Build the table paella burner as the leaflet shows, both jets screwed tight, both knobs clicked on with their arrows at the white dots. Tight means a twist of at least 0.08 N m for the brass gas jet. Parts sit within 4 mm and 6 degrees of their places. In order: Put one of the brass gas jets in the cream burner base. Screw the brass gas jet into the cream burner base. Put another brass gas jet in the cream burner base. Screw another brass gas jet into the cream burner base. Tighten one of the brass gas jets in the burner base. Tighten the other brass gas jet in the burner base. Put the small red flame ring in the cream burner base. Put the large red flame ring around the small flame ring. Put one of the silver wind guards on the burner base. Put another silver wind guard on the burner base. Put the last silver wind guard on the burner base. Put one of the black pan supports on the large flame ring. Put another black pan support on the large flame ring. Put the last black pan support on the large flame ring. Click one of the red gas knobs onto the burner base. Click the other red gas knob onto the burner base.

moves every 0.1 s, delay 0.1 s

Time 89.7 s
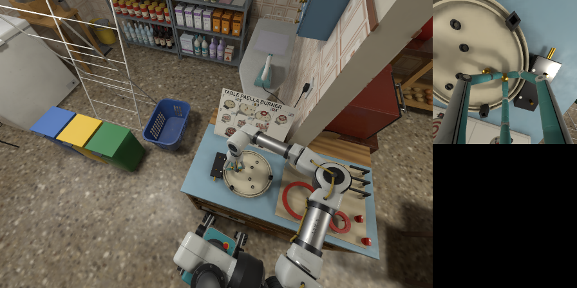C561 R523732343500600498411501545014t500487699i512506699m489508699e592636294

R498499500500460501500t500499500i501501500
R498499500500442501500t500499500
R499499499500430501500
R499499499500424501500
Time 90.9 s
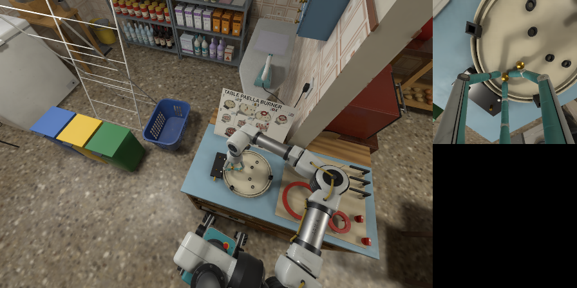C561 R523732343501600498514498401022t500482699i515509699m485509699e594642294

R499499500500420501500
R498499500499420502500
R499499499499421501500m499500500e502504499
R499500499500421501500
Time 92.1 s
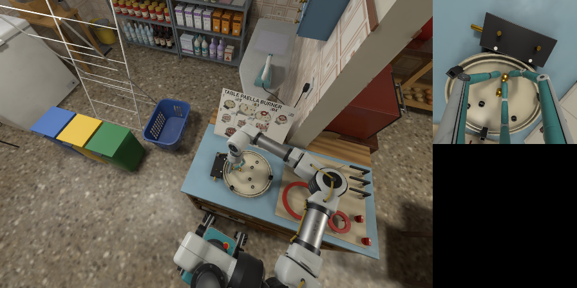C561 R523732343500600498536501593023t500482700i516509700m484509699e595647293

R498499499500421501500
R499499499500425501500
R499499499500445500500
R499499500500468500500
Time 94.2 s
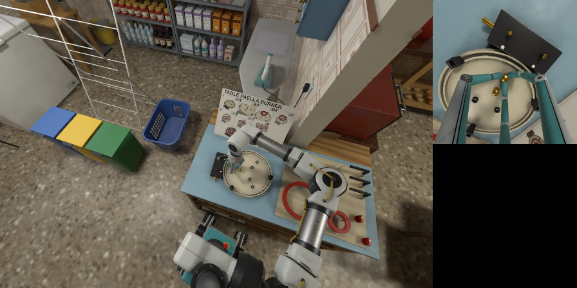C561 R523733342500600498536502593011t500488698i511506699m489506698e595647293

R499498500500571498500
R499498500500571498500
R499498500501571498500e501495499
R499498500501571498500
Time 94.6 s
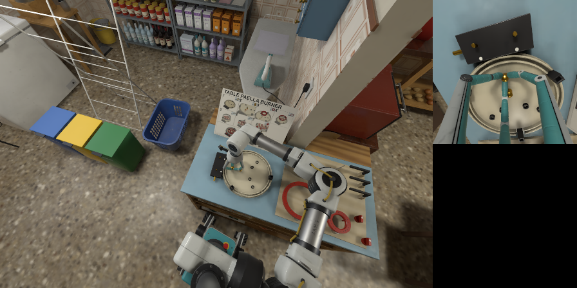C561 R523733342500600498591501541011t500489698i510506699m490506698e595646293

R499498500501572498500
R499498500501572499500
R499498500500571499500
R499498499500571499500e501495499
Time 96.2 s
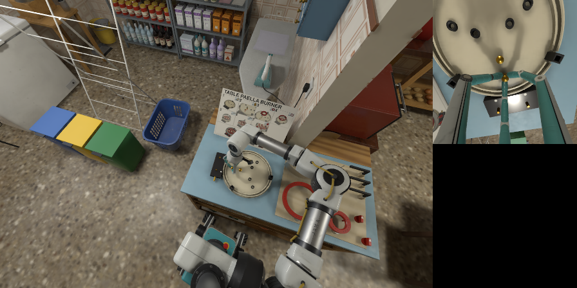C561 R523733342500600498409499459011t500489698i511506699m490506698e593640293

R498498499500572499500
R498498499500568499500t500515495i476489489e498491500
R498498499500550499500
hold
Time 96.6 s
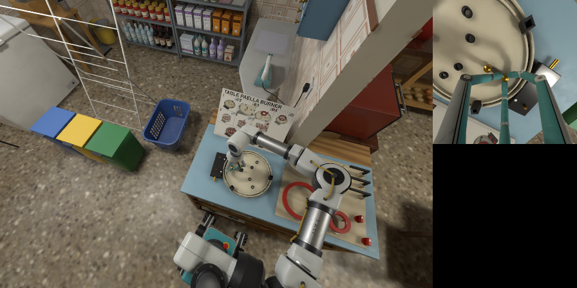C561 R523733342500600498406501533011t500489698i510506699m490505698e593638293

Rt500513496i480490491m519492492
R498498500500504500500t500511497i482492493m517493494
Rt500513496i480491491m519492492
Rt500515495i477489490m521490491
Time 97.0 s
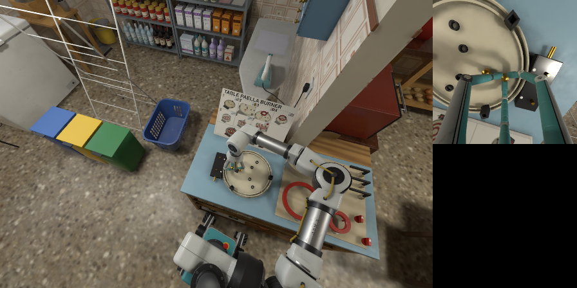C561 R523733342500600498413501549011t500488699i511506699m489506698e592636293

Rt500512496i482491492m517492493
R498498500500498500500t500504499i494497498m506497498
R498498499500494500500t500499500i501500500m499500500
R498499499500487500500t500499500i501501500m499501500
R499499499500477500500t500498500i501501500m499502500
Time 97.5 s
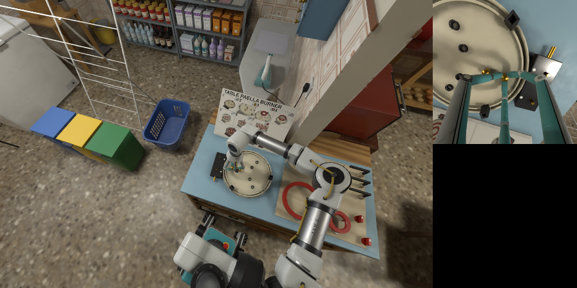C561 R523733342500600498412501547013t500487699i512506699m489505699e592636294

R499499500500459501500t500498500i502502500m499502500
R499499500500442501500i502501500
R499499500500430501500
R500499500500425501500
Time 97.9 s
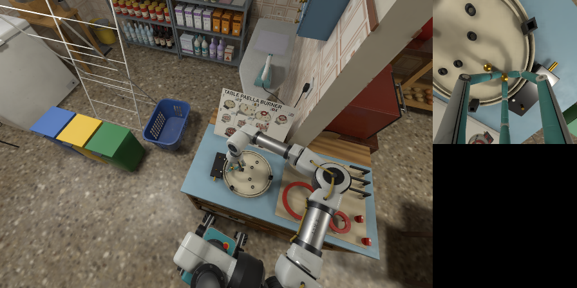C561 R523733342500600498401500511018t500484699i514508699m487507699e593638294

R499499500500423501500t500499500i501501500m499501500
R499499499500422501500
R499499499500421501500t500498500i501501500m498501501
R499499499500421501500t500499500e502505499
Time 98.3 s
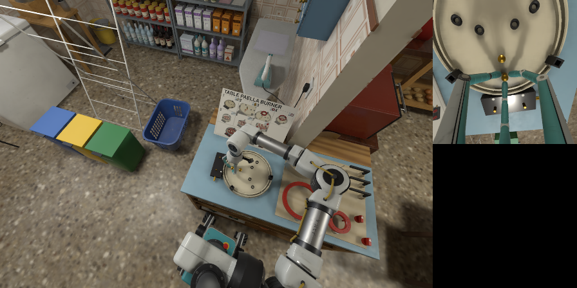C561 R523732342500600498425499434021t500483699i515508699m486508699e593641293

R499499500500421501500
R499499500500421501500
R499499499500421501500
R499499499500421501500
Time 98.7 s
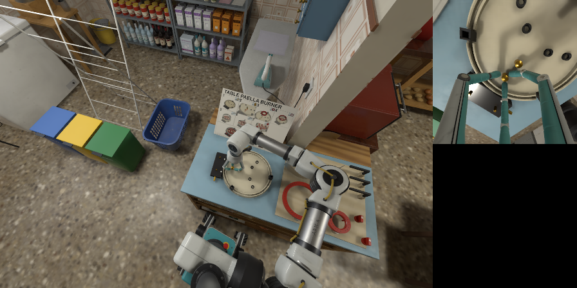C561 R523733343500600498502498400023t500482699i515509699m484509700e594642294

R498499499500421501500
R498499500500422501500
R499499500499422501500
R499499500499422501500
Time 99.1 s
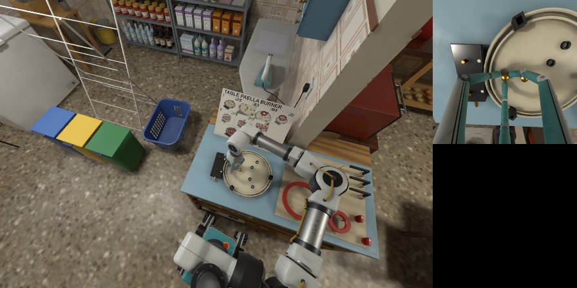C561 R523733343501600498578499437023t500482699i515509699m484509700e594644293

R499499500499421502500e502503499
R498499500500421502500
R499499500500421502500
R499499499500425501500
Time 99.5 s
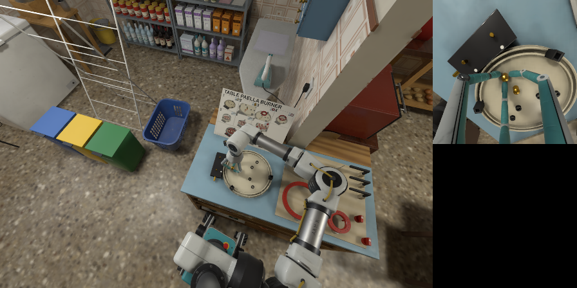C561 R523733343500600498598500518023t500482699i515509699m484509700e594646293

R499499499500445501500
hold
R499499499500487500500
hold
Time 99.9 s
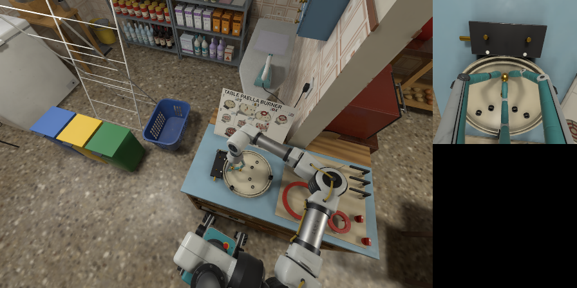C561 R523732343500600498566501575023t500482699i515509699m484509700e595647293

hold
hold
Rt500502500i498499500m503499500
Rt500504500i496498500m505498500
Rt500504500m505497500
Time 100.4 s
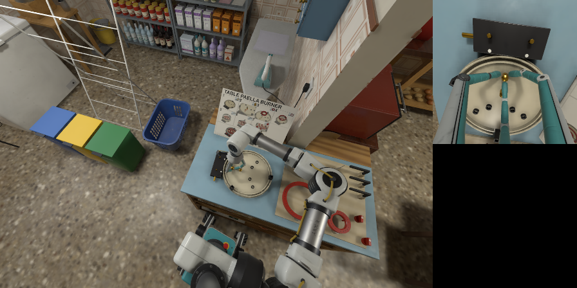C561 R523732342500600498563501577022t500483699i515508699m485509700e595647293

Rt500501500i499499500m502499500
Rt500506498i492496497m508495497
Rt500513495i483490493m517490492
R498499500500503500500t500518493i476486489m524486488
R498499500500522500500
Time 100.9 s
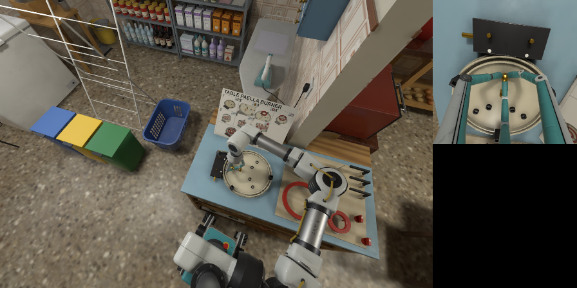C561 R523733342500600498564501577012t500488698i511506699m490506699e595647293

R498498500500544499500i478487490m522487490
R498498500500562499500i478488490
R498498500500570498500m521485490e501495499
R499498500500573498500
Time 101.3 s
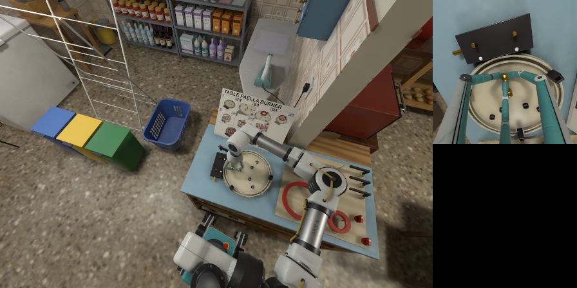C561 R523733342500600498591501540011t500488698i511505699m490507699e595647293

R499498500501574498500
R499498500501574498500
R499498500501574499500
R499498500500574499500
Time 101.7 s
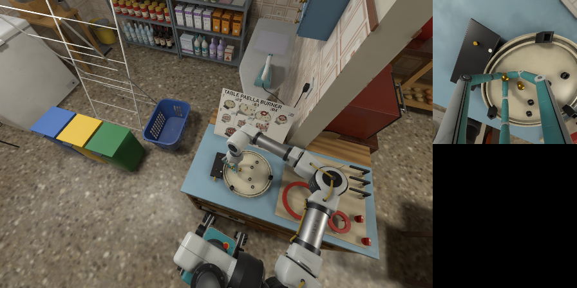C561 R523733343501600498592499462011t500488698i511505699m490507699e594645293

R499498500500575499500e499493500
R499498500500575498500i477489489
R498498499500572498500
R498498499500561498500
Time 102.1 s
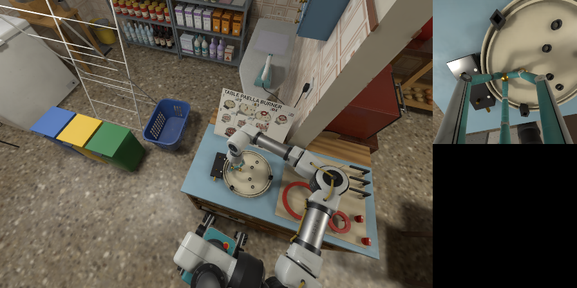C561 R523733343500600498535498406011t500488698i511506699m490507699e594643293

R499498499500549499500
R499498499500539499500
R499498499500534499500
R499498499500528499500
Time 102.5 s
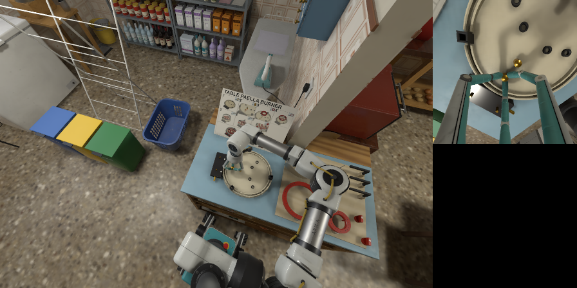C561 R523733342500600498481498402011t500488698i511506699m490507699e594642293

R498498500500524499500
R499498500500520500500
R499498500500519500500i477490490m521484489
R499498499500518500500
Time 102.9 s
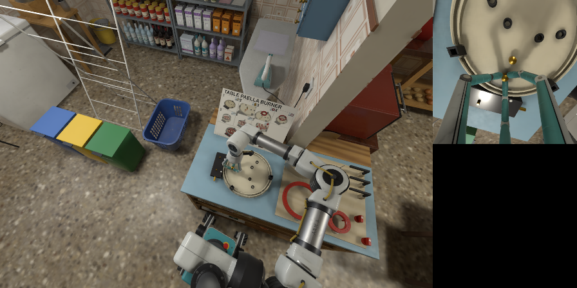C561 R523733343500600498455498411011t500488698i511506699m490507699e594641293

R498498499500518499500
R498498499500518499500
R498498500500518499500
R499498500500518500500
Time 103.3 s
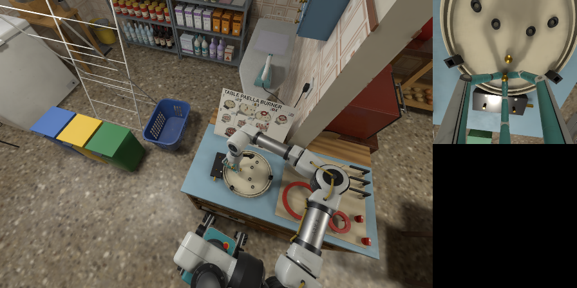C561 R523733342500600498438499421011t500488698i510506699m490506699e594641293

R499498500500518500500
R499498499500518500500
R499498499500518499500
R499498499500518499500
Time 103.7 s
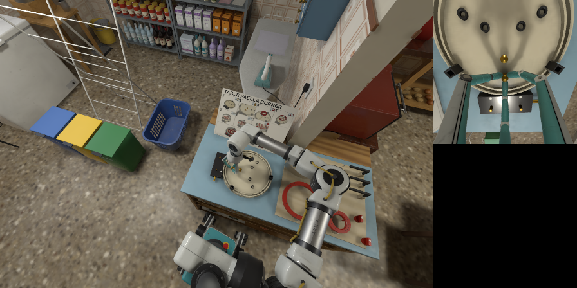C561 R523733342500600498424498435011t500488698i511506699m490506699e594641293

R498498499500517499500
R499498499500514499500
R499498499500511500500i476491489
R499498499500508500500i475492489m519483490
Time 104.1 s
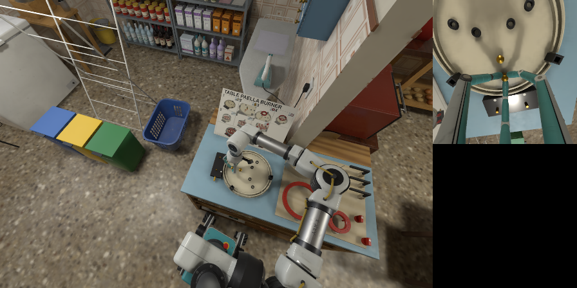C561 R523733342500600498414499449011t500488698i511505699m491507699e593640293

R499498499500507500500
R499498499500506500500
R499499499500500500500
Ri474493489m519482490
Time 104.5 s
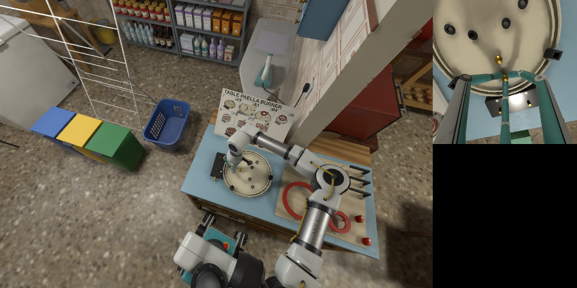C561 R523733342500600498410499456011t500488698i511505699m491507699e594640293

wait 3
Rt500515495i476492490m519484490
Rt500507498i488497496m509492496
Rt500499500i500500501m500500501
Ri501501500m499500500
Rt500499500i501501500m498500500
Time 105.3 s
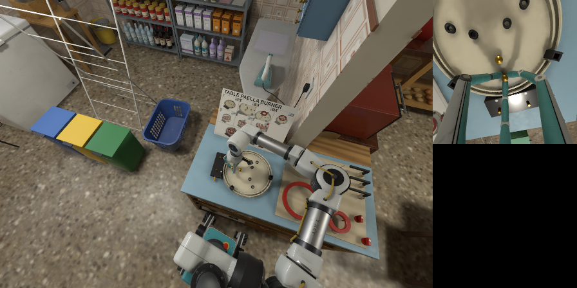C561 R523733342500600498411499454015t500486699i512505699m489508700e594641293

Rt500499499i502501499m498500499
Rt500497500i503502500m497501500
Rt500496500i503502500
Ri503502500m497502500
Rt500498501i502502500m497502500
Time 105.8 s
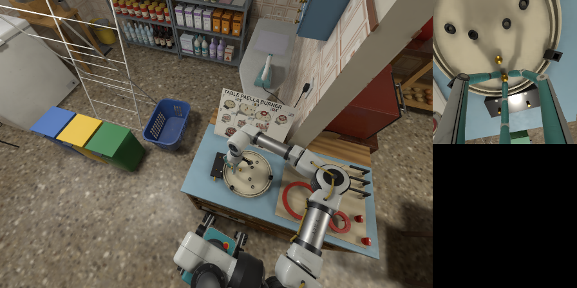C561 R523733342500600498411499454021t500482698i516507699m486509699e594641293

Rt500498501i501502500
Ri501502501
Rm499500500
R498496500
R498491500
R499483500500497500500
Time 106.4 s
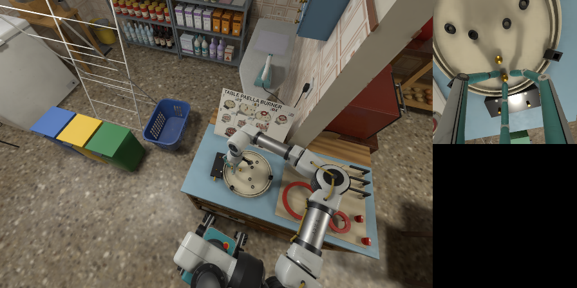C561 R523733343500600498411499454027t500480699i518510700m483510699e594640293

R499477500500493500500
R500478500500482500500
R501484499500470500500
R503491498500456501500
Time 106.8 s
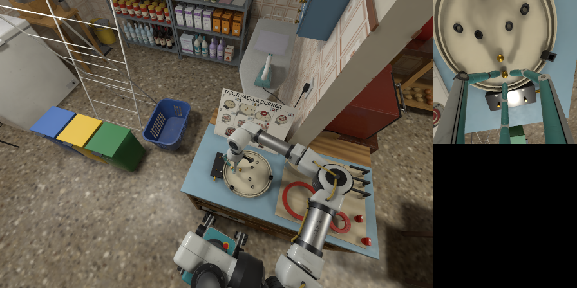C561 R523727343500600498415499448028t500480699i518510700m483510699e594638293

R504495498501445501500
R504497498501438501500
R504497498501435501500
R504498498500433501500
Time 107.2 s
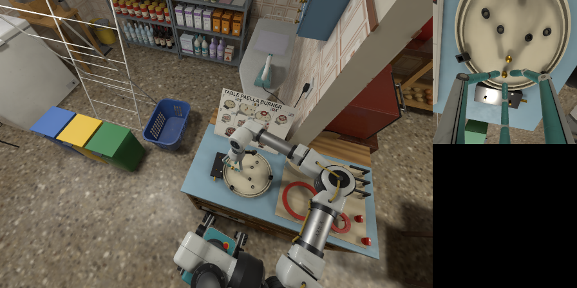C561 R525725342500600498454499411028t500480699i518510700m483510699e596638292

R504498498500432501500
R504498498501432501500e506503496
R504497498501432501500
R504497498501432501500
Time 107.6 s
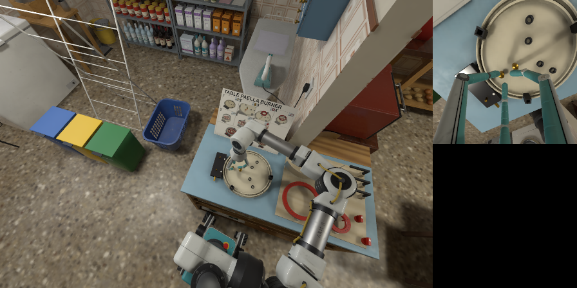C561 R526725342500600498526499404028t500480699i518510700m483510699e598640291

R504498498501432501500
R504498498501432501500
R504498498501432500500
R504497498501432500500
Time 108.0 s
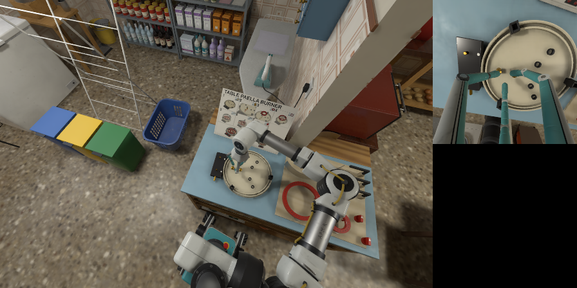C561 R528724341499600499585500447028t500480699i518510700m483510699e600642290

R504498498500432500500
R504498498500432500500
R504498498500432500500
R504498498500432500500e506503496
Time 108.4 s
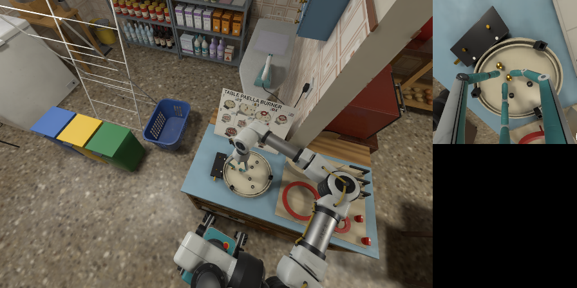C561 R530724341500600499598501519028t500480699i518510700m483510699e601643289

R504498498500432500500e504501497
R504497498500432500500e504501497
R504497498500432500500e504502497
R504498498500432501500e507503495
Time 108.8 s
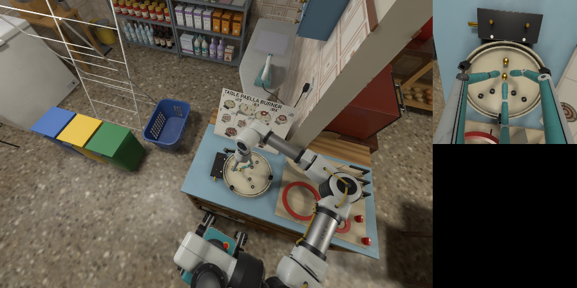C561 R531723340500600499559501581028t500480699i518510700m483510699e602644288

R504498498500432500500
R504499498500435500500
R503502498501440500500
R502506498500451500500
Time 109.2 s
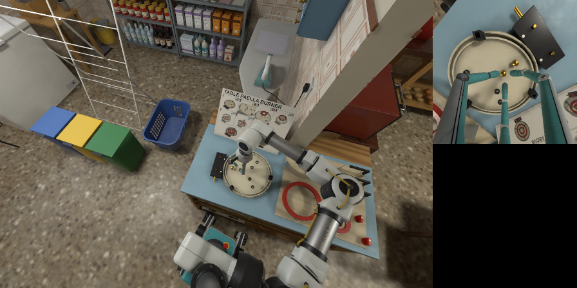C561 R533723340500600499489501599028t500480699i518510700m483510699e603644287

R502509499500464500500
R501509499500478500500
hold
hold
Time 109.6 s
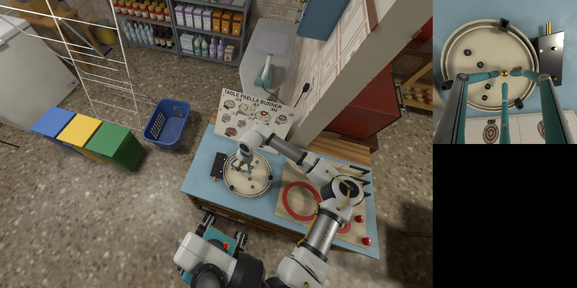C561 R534725339500600499446500584028t500480699i518510700m483510699e604646286

hold
hold
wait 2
R498502500t500502500i498499500m502499500
R499505500501502499500t500505499i493496498m506497499
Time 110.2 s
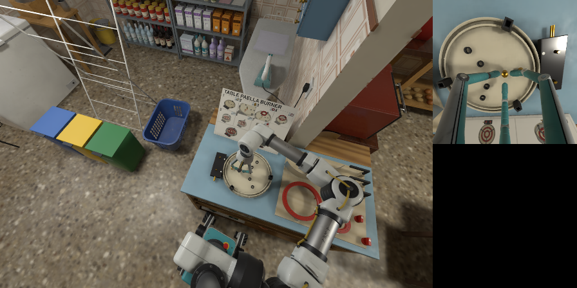C561 R534726339500600500443500582028t500480699i518510700m483510699e604647286

R499511500t500502500i498499500m501499500
R499515500t500505499i493496498m506497498
R498515500t500498501i502502501m498501501
R499512500500500500500
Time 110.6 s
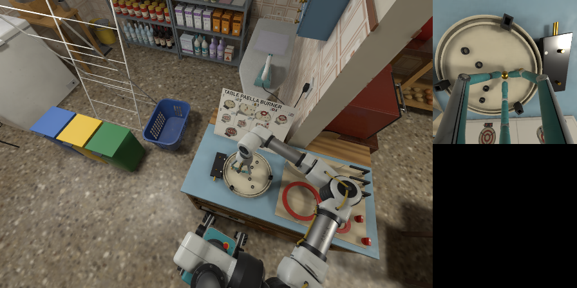C561 R534730339501600500444500583016t500485699i512507699m487507698e604648286

R499507499
hold
hold
hold
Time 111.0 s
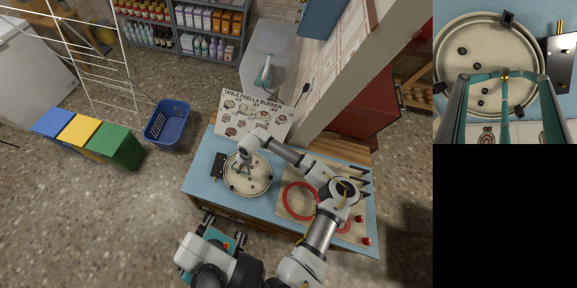C561 R534732339500600500444500583023t500482700i515509700m485509700e604650286

hold
Rt500506500i496497500m505497500
hold
Rt500501500i499499500m501499500
Rt500506498i492495497m508495497
Rt500513495i484491493m516491493
Rt500519493i477487490m523487490
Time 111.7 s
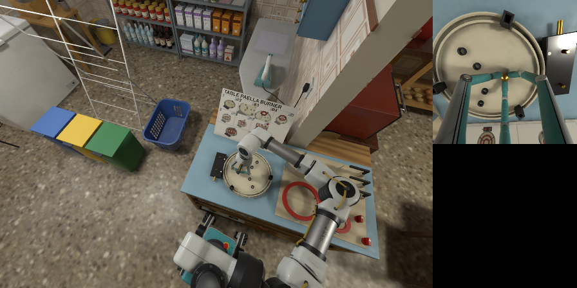C561 R534732339500600500444500583013t500487699i511507699m489506699e604650286

R498499500500512500500i477487490m522487490
R498498500500532500500i478487490
R498498500500552500500t500516494m520487491
R499498500500563500500i480488491m519487491
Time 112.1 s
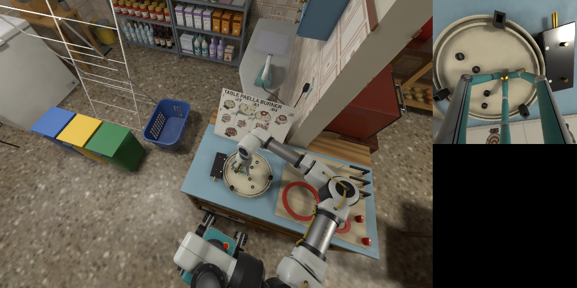C561 R534733339500600500460500592011t500488699i510506699m490507699e604650286

R499498500500568500500e501498499
R499498500500570500500
R499498500500571500500
R498498500500571500500
